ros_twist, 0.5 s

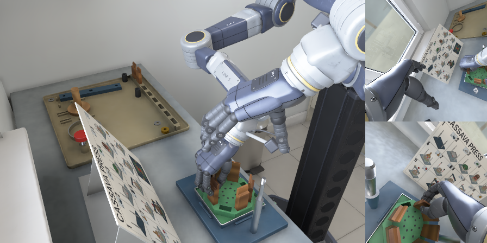R 425 203 100, 0 -1 -100, 97 23 0, 12, tips 15 33 125, 24 60 125, 7 59 126, -10 42 56, -22 42 51. L 446 373 392, 0 0 -100, -88 48 0, 96, tips 15 12 123, 21 -106 124, 4 -106 125, -13 -107 122, -28 -104 102. Base. Camera 652 734 725, -22 -78 -59, -96 27 -1

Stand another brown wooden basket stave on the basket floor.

right_twist: {linear: {x: 0.001, y: 0.000, z: 0.034}, angular: {x: 0.00, y: 0.00, z: 0.00}}
right_gripper: {position: 0.023}
right_thumb: {thumb_x: 0.000, thumb_y: -0.012, thumb_z: 0.001}
right_index: {index_x: 0.000, index_y: 0.010, index_z: 0.000}
right_middle: {middle_x: 0.000, middle_y: 0.012, middle_z: 0.000}
right_ring: {ring_x: 0.001, ring_y: -0.002, ring_z: 0.011}
right_little: {little_x: -0.001, little_y: -0.002, little_z: 0.006}
left_twist: {linear: {x: 0.000, y: 0.000, z: 0.000}, angular: {x: 0.00, y: 0.00, z: 0.00}}
left_gripper: {position: 0.096}
left_thumb: {thumb_x: 0.000, thumb_y: 0.000, thumb_z: 0.000}
left_index: {index_x: 0.000, index_y: 0.000, index_z: 0.000}
left_middle: {middle_x: 0.000, middle_y: 0.000, middle_z: 0.000}
left_ring: {ring_x: 0.000, ring_y: 0.000, ring_z: 0.000}
left_little: {little_x: 0.000, little_y: 0.000, little_z: 0.000}
cmd_vel: {linear: {x: 0.000, y: 0.000}, angular: {z: 0.000}}
